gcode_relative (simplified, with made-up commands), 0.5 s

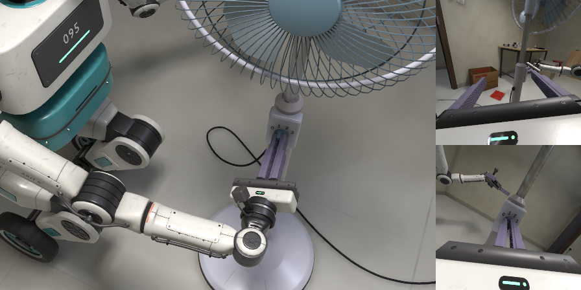R 564 101 637, -15 99 1, 93 13 34, 8. L 427 392 726, 72 -69 -7, -66 -72 23, 128. Camera 688 -521 1487, -23 53 -82, 90 43 2

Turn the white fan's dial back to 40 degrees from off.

T1 G91 G1 X1.2 Y-6.8 Z0.0 A0.0 B0.1 C-0.1 S71.7
